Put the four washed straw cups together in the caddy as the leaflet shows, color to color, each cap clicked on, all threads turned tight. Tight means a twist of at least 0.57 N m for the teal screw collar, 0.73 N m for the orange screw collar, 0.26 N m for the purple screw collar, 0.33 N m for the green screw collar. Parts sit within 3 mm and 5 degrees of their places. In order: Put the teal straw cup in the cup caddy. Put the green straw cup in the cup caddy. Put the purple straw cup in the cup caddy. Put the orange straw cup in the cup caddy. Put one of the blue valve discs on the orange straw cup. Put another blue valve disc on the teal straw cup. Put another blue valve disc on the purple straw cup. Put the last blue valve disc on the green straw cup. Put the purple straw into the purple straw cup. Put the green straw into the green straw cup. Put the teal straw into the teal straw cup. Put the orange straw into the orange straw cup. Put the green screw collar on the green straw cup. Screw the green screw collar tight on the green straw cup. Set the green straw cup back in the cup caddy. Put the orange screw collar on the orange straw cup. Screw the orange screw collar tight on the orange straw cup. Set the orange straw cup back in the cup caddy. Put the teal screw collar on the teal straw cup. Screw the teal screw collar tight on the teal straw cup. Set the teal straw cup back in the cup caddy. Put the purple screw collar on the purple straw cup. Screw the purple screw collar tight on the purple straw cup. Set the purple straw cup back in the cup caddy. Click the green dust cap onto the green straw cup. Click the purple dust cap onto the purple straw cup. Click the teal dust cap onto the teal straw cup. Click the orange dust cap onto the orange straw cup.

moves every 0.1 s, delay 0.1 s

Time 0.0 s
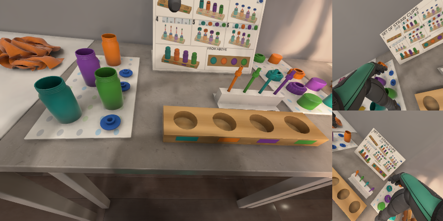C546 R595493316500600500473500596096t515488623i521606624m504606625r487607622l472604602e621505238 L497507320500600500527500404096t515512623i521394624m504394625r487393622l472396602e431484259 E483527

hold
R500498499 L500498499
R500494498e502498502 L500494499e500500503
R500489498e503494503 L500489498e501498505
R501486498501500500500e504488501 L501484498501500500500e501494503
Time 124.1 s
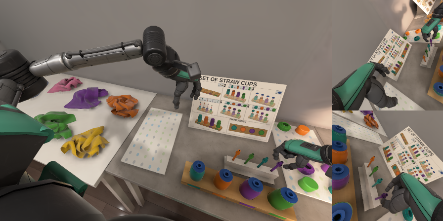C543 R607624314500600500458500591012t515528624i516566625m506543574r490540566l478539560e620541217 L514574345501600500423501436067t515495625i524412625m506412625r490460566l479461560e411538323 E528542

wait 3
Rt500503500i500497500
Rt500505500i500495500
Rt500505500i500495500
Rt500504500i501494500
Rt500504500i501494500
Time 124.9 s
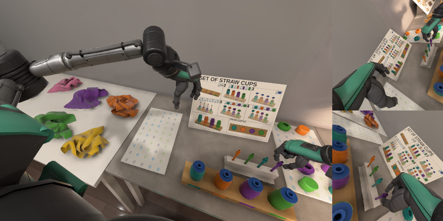C543 R607624314500600500458500591007t515531624i515562626m506543574r490540566l478540559e620541217 L514574345501600500423501436067t515495625i524412625m506412625r490460566l479461560e411538323 E528542

Rt500504500i501494500
Rt499504500i500494500
Rt500503499i500496499
Rt500507498i501493497m500500497r500500498l501500498
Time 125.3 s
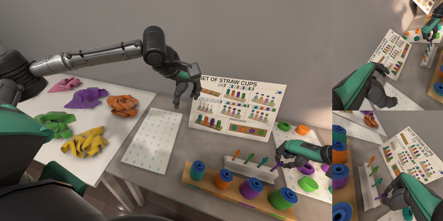C543 R607624314500600500458500591001t515534625i516557627m506543574r490540566l478540559e620541217 L514574345501600500423501436067t515495625i524412625m506412625r490460566l479461560e411538323 E528542

Rr500500497
Rt501510497i501491497m500500497r500500497l501500497
Rt502511497m500500497r500500497
Rm500500497r500500497l500500498
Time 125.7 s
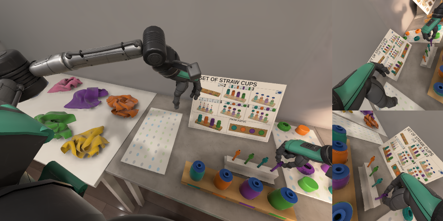C543 R607624314500600500458500591000t515535624i516555625m506544571r490540563l479540557e620541217 L514574345501600500423501436067t515495625i524412625m506412625r490460566l479461560e411538323 E528542

Rm500500497r500500497l500500498
hold
R500499500t501509497i502490497m500500497r500501497l501501498
R500493500
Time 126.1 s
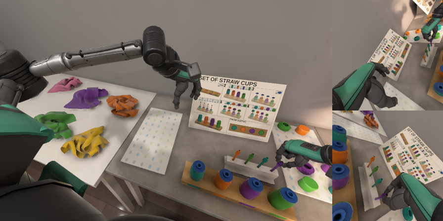C543 R607624314500600500458500591000t515536624i516556626m506544568r490540560l479540554e620541217 L514574345501600500423501436067t515495625i524412625m506412625r490460566l479461560e411538323 E528542

R500485500m500500497r500501497l500501498
R500474500e501488494
R498466499i501491497m500501497r499501498l500501498e502485492
R490462494500498500500e502486487 Le499502500
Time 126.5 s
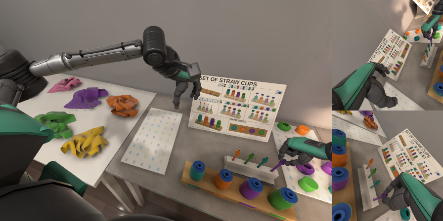C543 R607616314500600500458500591000t515535624i517555626m506544565r490541557l479541552e621536215 L514574345501600500423501436067t515495625i524412625m506412625r490460566l479461560e411539323 E528542

R479463488499495500500
R471460485500493500500r500502499
R464468479499492500500
R461470477500491500500
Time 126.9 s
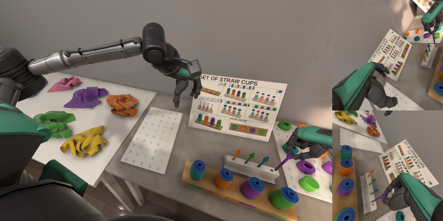C543 R597599308501600500451500587000t515535624i516555626m507545563r490543556l479542551e621532206 L514573345501600500423501436067t515495625i524412625m506412625r490460566l479461560e411538323 E528542

R460473478500490500500
R462479479499491500500
R466485481499492500500
R476493486500494501500
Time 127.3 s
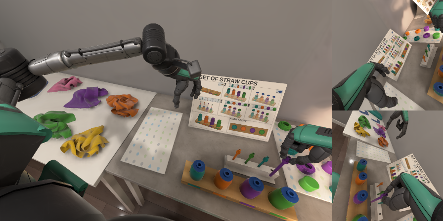C543 R582590300501600500441501581000t515535624i516555626m507545563r490543556l479542551e620531202 L514573345501600500423501436067t515495625i524412625m506412625r490460566l479461560e411538323 E528542

R485500492500496501500e499496499
R492503496e500497501
hold
hold
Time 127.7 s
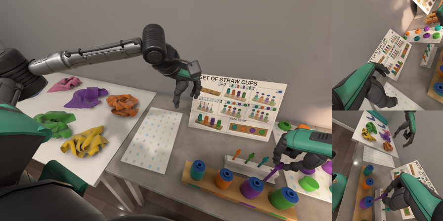C543 R574589296501600501436500577000t515535624i516555626m507545563r490543556l479542551e620530201 L514573345501600500423501436067t515495625i524412625m506412625r490460566l479461560e411538323 E528542

hold
hold
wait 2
R501503500501500501500
R501507500502500502500
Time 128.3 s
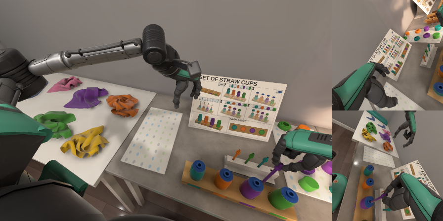C543 R574589296500600501436500577000t515535624i516555626m507545563r490543556l479542551e620531200 L514573345501600500423501436067t515495625i524412625m506412625r490460566l479461560e411538323 E528542

R501512499503500502500
R501514499502500502500
R500512501
R500508502
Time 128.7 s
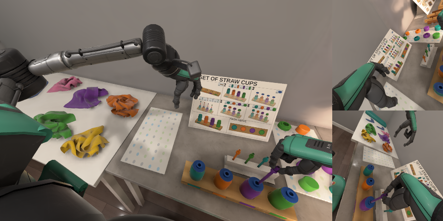C543 R575594296498600503436496577000t515535624i516555626m507545563r490543556l479542551e620533199 L514573345501600500423501436067t515495625i524412625m506412625r490460566l479461560e411538323 E528542

R500507501501500500500
R500506500t502510498
hold
hold
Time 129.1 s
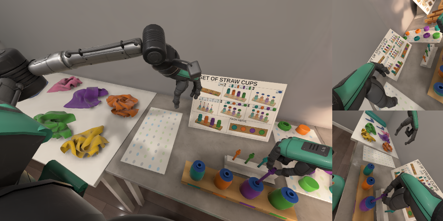C543 R575597296498600504436495577000t515535625i516555626m507545563r490543556l479542551e620533200 L514573345501600500423501436067t515495625i524412625m506412625r490460566l479461560e411538323 E528542

R499500500
hold
hold
hold
hold
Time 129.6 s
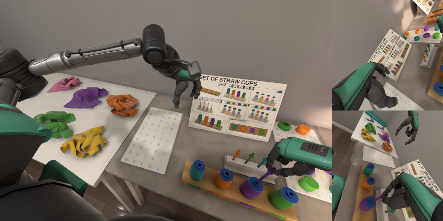C543 R575597296498600504436495577000t516536625i516555626m507545563r490543556l479542551e620533200 L514573345501600500423501436067t515495625i524412625m506412625r490460566l479461560e411538323 E528542

R500506499
R500513499
R500520500
R501525500
